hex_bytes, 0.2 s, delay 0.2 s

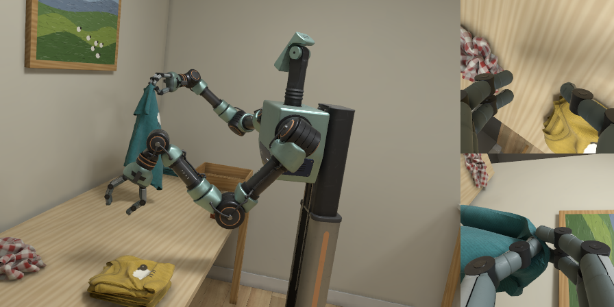R -317 113 1863, -60 16 -78, -10 -99 -13, 0, tips 0 -3 142, 12 7 145, -12 6 145. L -290 459 1288, -42 91 -4, 90 42 8, 51, tips 0 34 146, 12 -34 147, -12 -34 147. Base. Camera 646, 2 19 98, 99 -12 0

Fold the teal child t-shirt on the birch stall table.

82A74A80C8178F07C5FFF8008008008008008008008008008008008008008008009A2800800800800800800800800800800800800
